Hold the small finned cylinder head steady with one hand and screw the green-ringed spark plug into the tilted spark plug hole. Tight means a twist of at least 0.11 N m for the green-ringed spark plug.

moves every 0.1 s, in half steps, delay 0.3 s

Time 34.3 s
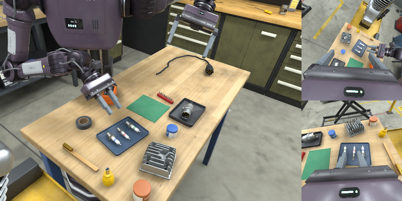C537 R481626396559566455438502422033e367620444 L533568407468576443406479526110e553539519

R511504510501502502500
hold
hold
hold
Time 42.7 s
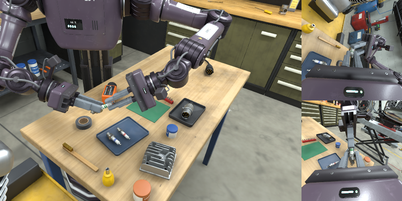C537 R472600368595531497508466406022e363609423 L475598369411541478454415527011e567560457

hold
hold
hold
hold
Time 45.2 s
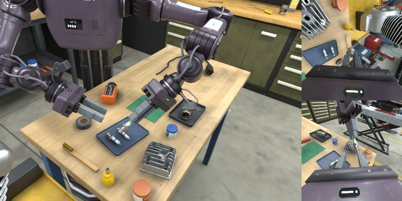C537 R475607366589544487496478402035e364608420 L496606362433568471452430447011e567557454

R523518500507508508540 L529510494528476493500
R523516500506508506540 L527510495529478494500
R522518498506508506540 L529510494527478495500
R522518498507508508540 L529510494526476494500
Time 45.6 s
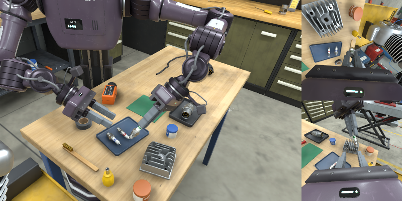C537 R480610365586548484491483402035e368608420 L502608360440576475460444428011e566557450

R523516500507508508540 L527510495528476493500e485484463
R522516498508510505540 L527510495529476494500e484474461
R522518498508510505537 L527508495526476494500e485468463
R522518498506508506500e534500494 L527508495526478494500e479468461
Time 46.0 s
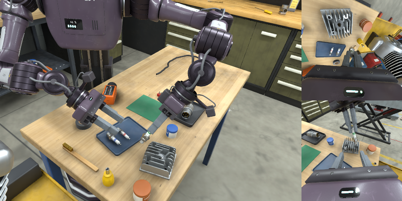C537 R487615365582554482486488402065e374607417 L510611358448583483474465410011e563555442

R523516500506508506500 L528508497527478495500e478468459
R525518499507508508500 L528508497529476494500e469470456
R524516497507508508500 L527506495528476493500e464468451
R522516498506508506500 L527508495528478493500e463472450
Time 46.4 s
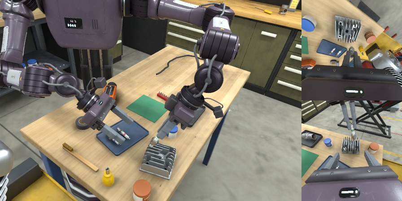C537 R492619364578559479480493402094e380608417 L516614357453588493490486401011e559549435

R522516501506508506500 L526508496526478494500e455470448
R519514500506508506500 L522508498525480495500e454474450
R516512500505508504500 L520504498520482495500e455480455
R512508500504506502500 L513502499514486496500e459488462
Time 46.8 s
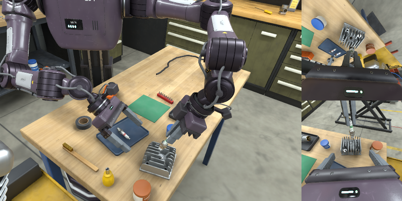C537 R498624363574564478474497404110e387607416 L523616355458590505507509401011e552542425

R507504503 L508500502508492498500e470494473
R501500502
R499498503500500500500 L498498504502500499500
hold
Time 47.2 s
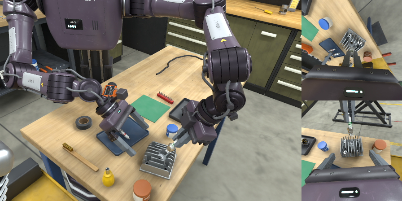C537 R502626363571567477469499405110e390606415 L528617354459590512520522404011e545538419

L496500505500500500500
hold
R497498502
hold
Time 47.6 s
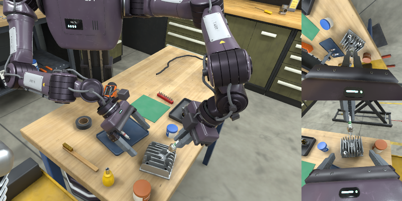C537 R502626363571567477469500405110e390606415 L528617354460591513520523405011e545538418

hold
L496498505
R497498502 L495498508
hold
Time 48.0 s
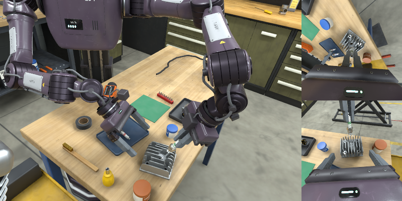C537 R502626363571567477469500405110e390606415 L528618354459590513520523405011e545538419

L498496504
hold
hold
R501504502
R507510500
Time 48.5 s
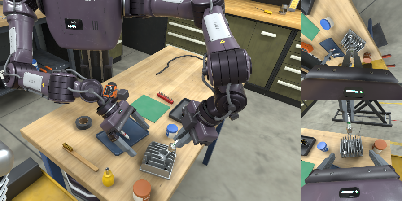C537 R502626363571567477469500405110e390606415 L528618355459590513520523405011e545538419

R514520501
R521528499
R521530497502498499500
R519528496
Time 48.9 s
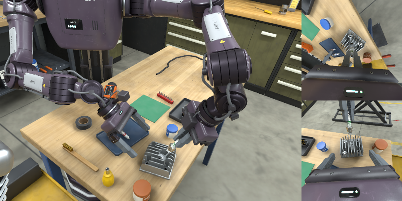C537 R503628362571567477469500405110e390606415 L528617355459590513520523405011e545538419

R517526497500500500500
R515524498 L496498505
R512520497
R511518498
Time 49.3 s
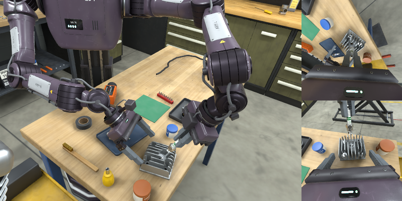C537 R508635361571567478470501405110e394605415 L528618355459590513520523405011e545538419

R506512499
R503506501
hold
hold
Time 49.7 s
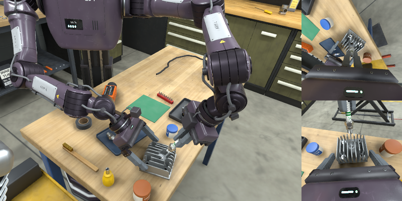C537 R512640360571567478470500405110e397604415 L528618355459590513520523405011e545538419

R497498502500500500460
R497498502500500500460
R497498502500500500460
hold
hold
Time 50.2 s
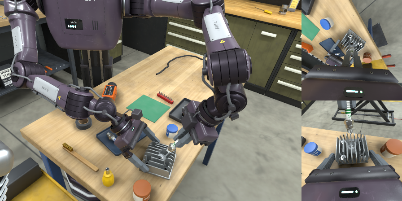C537 R512641360571567478470500405110e397604415 L528617355459590513520523405011e545538419

R499498503500500500460
R499498503500500500490
R499498503500500500490
R499498503500500500490
